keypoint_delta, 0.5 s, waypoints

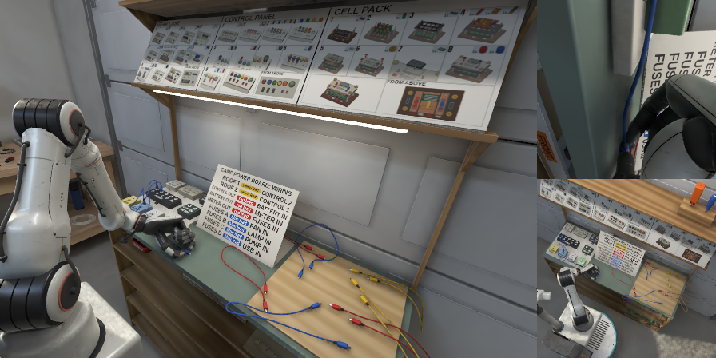R -266 655 735, 72 55 -43, 52 -1 86, 0, tips 24 52 154, 26 80 156, 9 62 93, -14 58 83, -30 58 75. Base. Camera 662, 3 40 91, 100 -6 0

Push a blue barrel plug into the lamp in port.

R506416488485532521491524527t501506498i501493497m500502496r499502496l500501497 B500500500
